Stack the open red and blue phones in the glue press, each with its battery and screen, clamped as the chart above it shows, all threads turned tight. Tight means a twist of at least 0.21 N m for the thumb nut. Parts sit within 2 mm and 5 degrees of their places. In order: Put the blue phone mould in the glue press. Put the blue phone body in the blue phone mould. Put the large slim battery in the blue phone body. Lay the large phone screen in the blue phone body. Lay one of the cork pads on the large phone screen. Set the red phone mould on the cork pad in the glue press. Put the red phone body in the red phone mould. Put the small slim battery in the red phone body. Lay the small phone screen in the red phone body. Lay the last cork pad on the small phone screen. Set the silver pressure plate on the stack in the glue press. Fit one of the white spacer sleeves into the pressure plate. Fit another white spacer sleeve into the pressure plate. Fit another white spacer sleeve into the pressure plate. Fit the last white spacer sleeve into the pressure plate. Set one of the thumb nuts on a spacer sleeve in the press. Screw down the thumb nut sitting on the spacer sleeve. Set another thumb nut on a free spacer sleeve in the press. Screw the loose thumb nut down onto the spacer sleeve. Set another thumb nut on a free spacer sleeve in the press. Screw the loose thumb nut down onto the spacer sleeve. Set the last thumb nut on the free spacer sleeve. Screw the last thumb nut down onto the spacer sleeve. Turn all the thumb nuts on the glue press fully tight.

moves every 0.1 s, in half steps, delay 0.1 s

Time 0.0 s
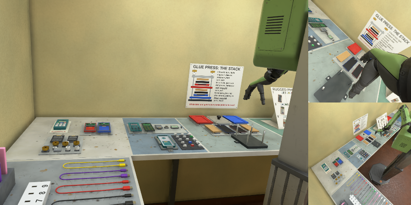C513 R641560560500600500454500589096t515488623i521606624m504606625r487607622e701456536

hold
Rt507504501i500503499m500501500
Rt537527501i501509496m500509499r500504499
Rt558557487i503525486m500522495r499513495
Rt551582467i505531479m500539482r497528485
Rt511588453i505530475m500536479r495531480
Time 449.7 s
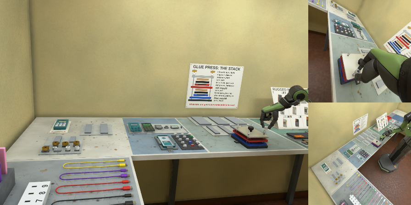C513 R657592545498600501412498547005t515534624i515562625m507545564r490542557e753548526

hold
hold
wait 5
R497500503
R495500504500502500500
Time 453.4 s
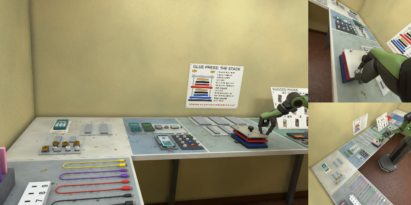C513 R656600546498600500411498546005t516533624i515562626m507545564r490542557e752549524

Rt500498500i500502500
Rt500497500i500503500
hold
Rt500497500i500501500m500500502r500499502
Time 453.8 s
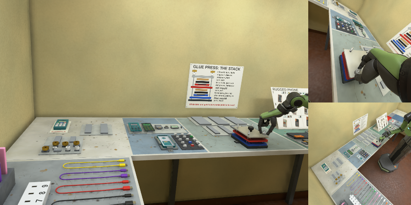C513 R656600546498600501412498547010t515531625i515565626m507545564r490542557e752549524

Rm500501504r500499505
Rm499499506r500498506
Rm499500504r500499505
Rr500499504
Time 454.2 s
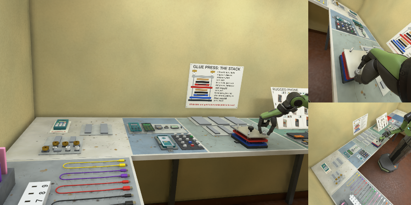C513 R656600546498600501411498547011t515529624i515565626m506544569r490540563e752549524

R500500500m500500502
Rm500500502
Rm500500502
Rm500500502
R500496500m500500502
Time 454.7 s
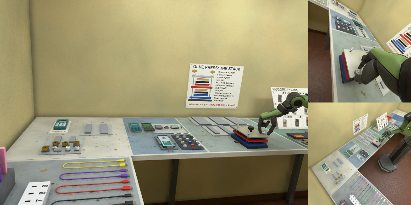C513 R656600546498600501412498547011t515529624i515565626m506544572r490540566e752549525

R500478500500502500500
R500460500m500500501
R500456500500504500500m500499501
R500462500
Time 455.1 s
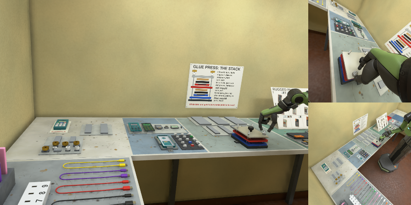C513 R656593546498600501412498548011t515529624i515565626m506544573r490540566e752548526

R500476500
hold
hold
hold
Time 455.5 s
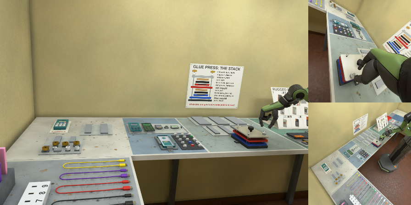C513 R656590546498600501413498549011t515529624i515565626m506543574r490540566e752548527

B502500501
B507500504
B514500508
B523500512
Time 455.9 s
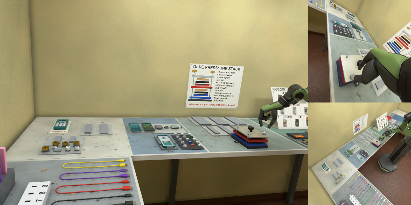C513 R653590546498600501412498548011t515529624i515565626m506543574r490540566e749548529

B531500516
B538501520
R496502500 B544501524
B550501526
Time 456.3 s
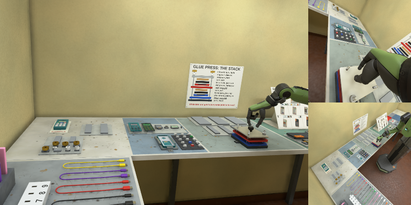C513 R633590546498600501409498542011t515529624i515565626m506543574r490540566e730548534

B556501529
R497500499 B560502533
B564502536
B568502536
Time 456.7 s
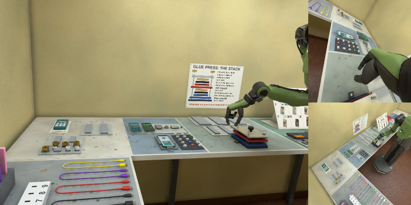C513 R602590543498600500406498534011t515529624i515565626m506543574r490540566e699548541

B571502537
B572503539
B573503541
B573503539
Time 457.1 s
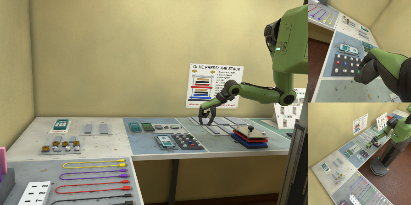C513 R564590537498600500403498522011t515529624i515565626m506543574r490540566e661548545

B572503538
B570503537
B567502535
B564502533
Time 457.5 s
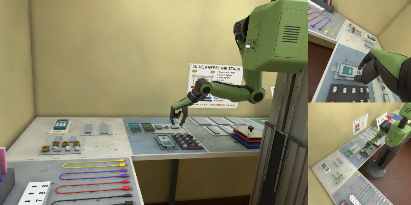C513 R527590526498600500401498511011t515529624i515565626m506543574r490540566e623548545

B560502532
B555502530
B549502526
B543501522
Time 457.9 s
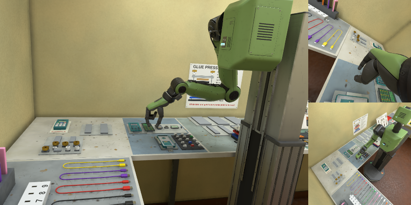C513 R499591514498600500400498502011t515529624i515565626m506543574r490540566e593548542

B536501518
B529501515
B522501512
R503498501 B514501506
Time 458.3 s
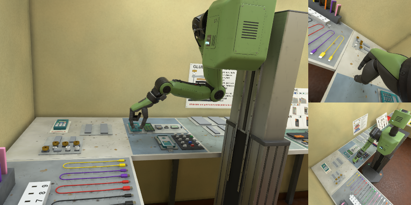C513 R485591506498600500400498497011t515529624i515565626m506543574r490540566e577548539

hold
hold
hold
hold
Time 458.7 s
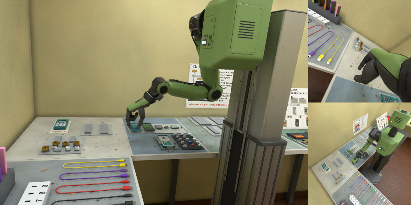C513 R484590506498600500400498497011t515529624i515565626m506543574r490540566e576548539

hold
hold
hold
hold
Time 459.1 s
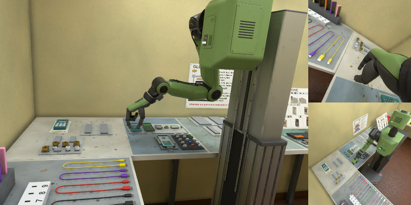C513 R484590506498600500400498497011t515529624i515565626m506543574r490540566e576548539

R473506493500502500500 B500500500
R439512486500504500500
R411516478
R397518476500502500500
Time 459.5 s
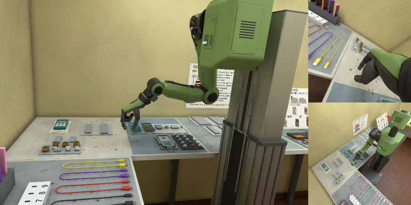C513 R473593503498600500400498499011t515529624i515565626m506543574r490540566e566553533

R391520476
R391520476
R391520476
R391520476
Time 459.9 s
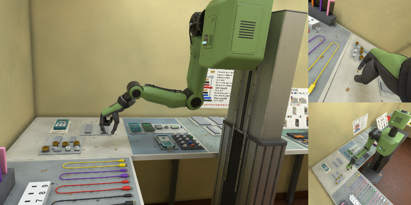C513 R450597498498600500400498499011t515529624i515565626m506543574r490540566e545557521

R393520476500498500500
R398518478
R411516483501498502500
R430516485501498502500
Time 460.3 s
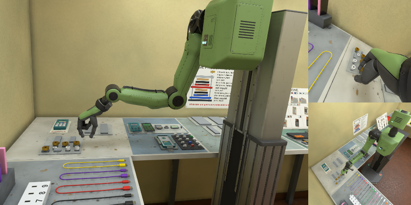C513 R428601493499600500400499498011t515529624i515565626m506543574r490540566e524554513

R454522490501498502500
R476526495501498502500
R491518500
R498506501
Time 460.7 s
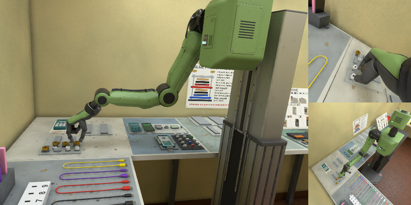C513 R421606492498600500400498496011t515529624i515565626m506543574r490540566e518552510

hold
hold
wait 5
R502510499500500500500
R504522500
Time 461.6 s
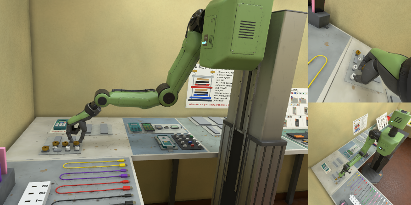C513 R421606492498600500400498496011t515529624i515565626m506543574r490540566e518552510

R506528499
R504526500500498500500
R502522499
R500520500
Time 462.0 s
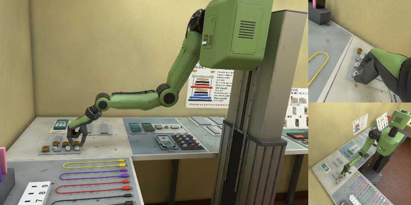C513 R422611492498600500400498496011t515529624i515565626m506543574r490540566e518552510

R499512498
hold
hold
Rt500504500i500495500
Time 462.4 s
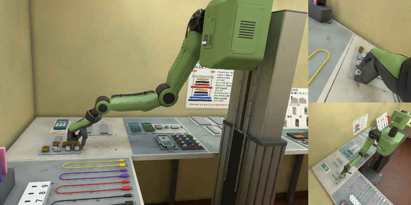C513 R422614492498600500400498495011t515529624i515565626m506543574r490540566e518552510

Rt500505500i500494500
Rt499505500i500494500
Rt500501500i500498500
Rt501505498i501494498m500500499
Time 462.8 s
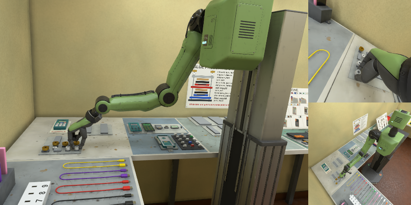C513 R422613492498600500400498495006t515532625i515561626m506543574r490540566e518552510

Rt501508497i501492497m500500497r500500497
hold
Rt501509498i501492498m500500497r500500497
Rm500500497r500500497
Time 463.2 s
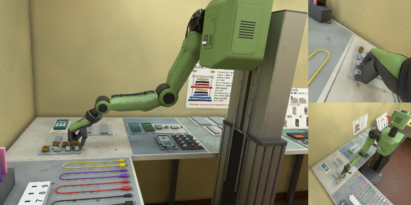C513 R422614492498600500400498495005t515532624i516560625m506543571r490540563e518552510

Rm500500497
Rt501508498m500500497r500500497
hold
Rm500500497r500501498
R500496500
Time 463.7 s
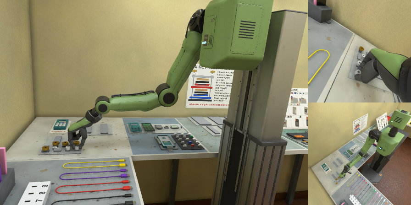C513 R422614492498600500400498495005t515532624i516560626m506544568r490540559e518552510

R500472500
R503448503500502500500m500501498r500501499
R516440511500504500500
R533446520500508500500
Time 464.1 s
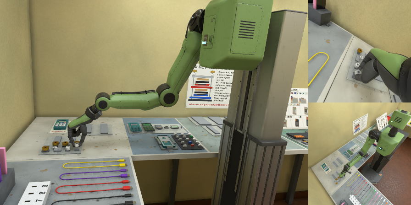C513 R423606492498600500400498496005t515532624i516560626m507544565r490541558e520553511

R556456532500510500500
R576464543500512500500
R586470549500514500500
R586470551500514500500
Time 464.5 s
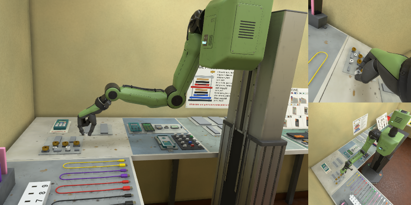C513 R436597500497600500400497504005t515532624i516560626m507545564r490542558e534556521

R579474546499514498500
R568476540499512498500
R554482533501510497500
R541486523501508497500
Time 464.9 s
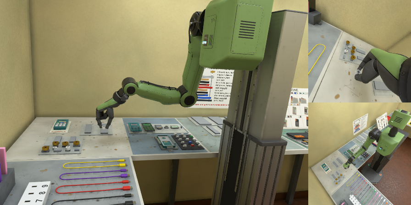C513 R452592509497600500401498514005t515532624i516560626m507545564r490542558e547554533

R523492512500504500500
hold
hold
hold
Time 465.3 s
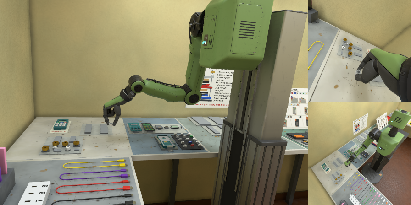C513 R456590512498600500401498516005t515532624i516560626m507545564r490542558e549553536

hold
hold
B496500497
B488500493
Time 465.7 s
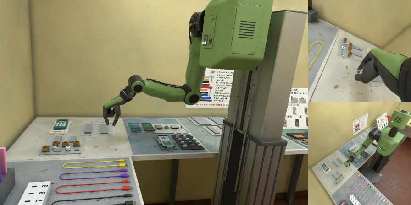C513 R456590512498600500401498517005t515532624i516560626m507545564r490542558e550554536

B479500488
B471500484
B464501479
R503498501 B456501474
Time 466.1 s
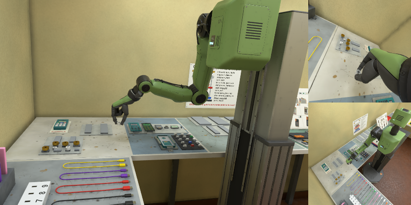C513 R469590520498600500402498521005t515532624i516560626m507545564r490542558e564554539

B450501471
B444501468
R504498500 B439502463
B434502460
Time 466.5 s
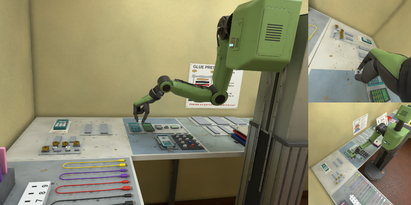C513 R498590535498600500405498531005t515532624i516560626m507545564r490542558e594553545

B431503459
B429503458
B428503457
R500500500 B428503458
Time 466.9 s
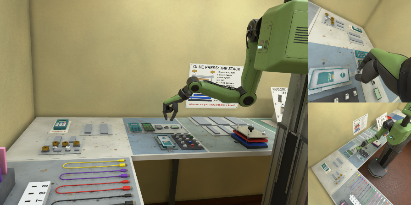C513 R536590550498600501409498542005t515532624i516560626m507545564r490542558e633553548

B429503458
B430503459
Rt502508498r500501500 B433503461
B437502463
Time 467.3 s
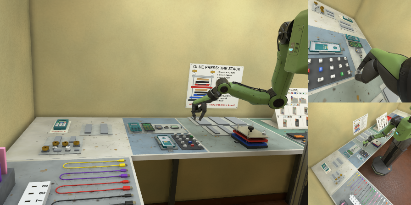C513 R576590560498600501415498553005t515532624i516560626m507545564r490542557e672553546

B442502467
B447502469
B453502472
B460501477
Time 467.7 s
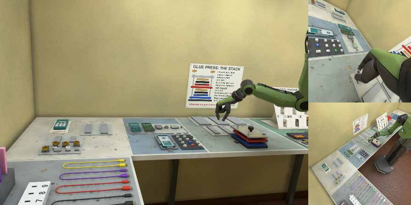C513 R608590565498600501421498561005t516532624i516560626m507545564r490543558e701553541

R497500499 B468501483
B476501487
B485501491
B493500496
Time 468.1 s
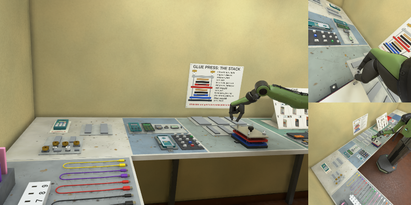C513 R622590565498600501424498564005t516532624i516560626m507545564r490543558e715553538

hold
hold
hold
hold
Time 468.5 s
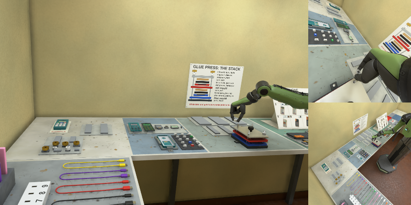C513 R622590565498600501424498564005t516532624i516560626m507545564r490543558e715553538

hold
hold
hold
R510496502500502500500
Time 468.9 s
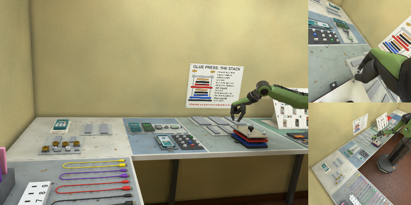C513 R623590565498600501424498565005t516532624i516560626m507545564r490543558e715553538

R521496504500504500500
R524506505
R519516503
R512514501
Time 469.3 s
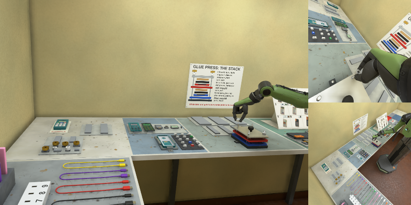C513 R627591566498600501425498566005t516532624i516560626m507545564r490543558e720552539

hold
hold
hold
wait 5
R497500499
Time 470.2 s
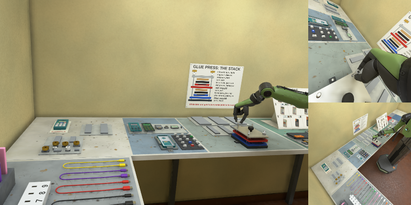C513 R627592566498600501425498566005t516532624i516560626m507545564r490543558e720552539

R495500498
hold
hold
R500504500
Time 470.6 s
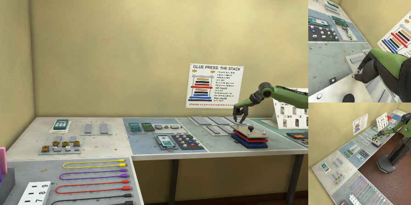C513 R627592566498600501425498566005t516532624i516560626m507545564r490543558e720552539

R500510500500498500500
R500512500
R500512500500498500500
hold
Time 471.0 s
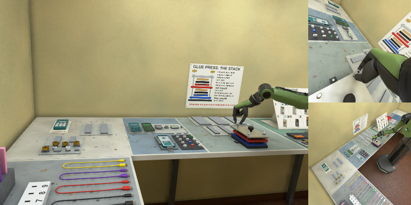C513 R627594566498600501424498565005t516532624i516560626m507545564r490543558e720552538

hold
R500500500
hold
R500502500
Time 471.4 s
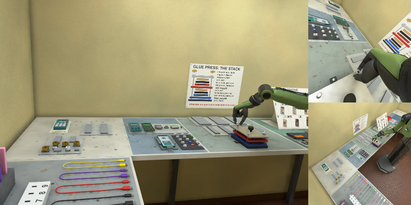C513 R627595566498600501424498565005t516532624i516560626m507545564r490543558e720552538

R500512500500498500500
R500522500t500508498
R500524500500496500500
R500522500
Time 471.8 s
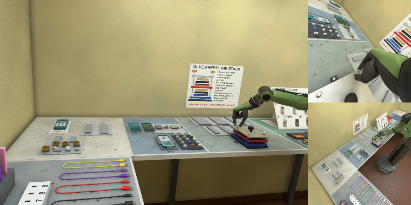C513 R627598566498600501423498564005t515532624i516560626m507545564r490543558e720553537

hold
R500504500t501506499i501494498
Rt500502500i500498500
Rt500499500i500501500
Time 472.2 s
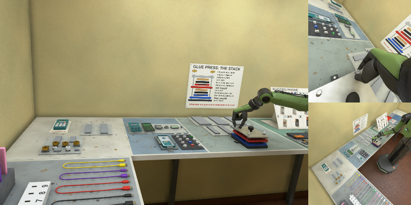C513 R627600566498600501423498563006t515532625i515560626m507545564r490543558e720553537

Rt500498500i500502500
Rt500496500i499503500
Rt500496500i499504500
Rt500496500
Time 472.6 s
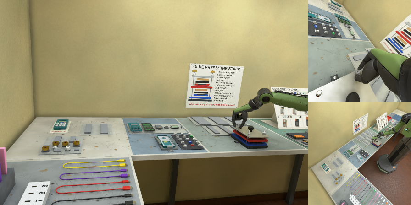C513 R627600566498600501423498563010t515529625i515563626m507545564r490543558e720553537

Rt501496500
hold
hold
Rt500498500
hold
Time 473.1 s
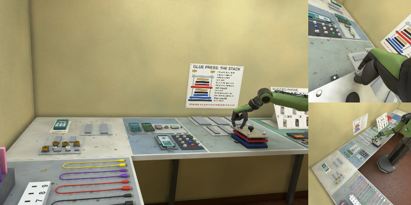C513 R627600566498600501423498563015t515525624i515565626m507545564r490543558e720553537

hold
R500476500500502500500
R498452501500506500500t500500499
R491448515500512500500t500503500i500501499m500500502r500499503
R484460529500516500500m500501504r500499505
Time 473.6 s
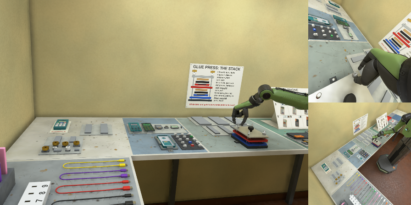C513 R626593567498600501425498567015t515526624i515565626m507545564r490542558e719552539

R474484545500516500500m500499506r500498506
R469508553500514500500m500500504r500499505
R472534550500508500500i500499500m500498505
R481552537r500500502
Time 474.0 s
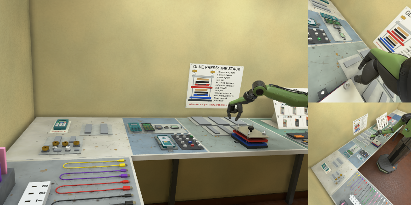C513 R620594577498600501432498574013t515528624i515566625m507544570r490541565e711552544

R489554525500498500500m500499504
R492544517
R495524509
R499508503
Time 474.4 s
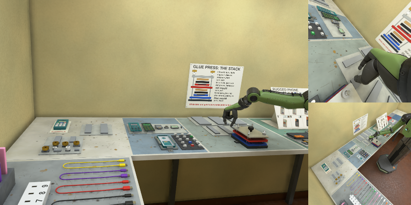C513 R618603581498600501432498573012t515528624i515566625m507543574r490541566e708552543

hold
hold
B502500502
B507500506
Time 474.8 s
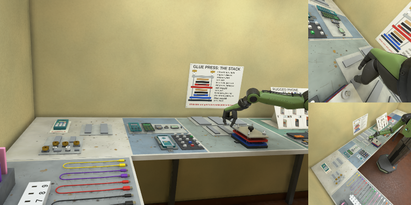C513 R618603581498600501432498573012t515528624i515565625m507543574r490541566e708552543

B515500512
B523500518
B531501525
B539501531
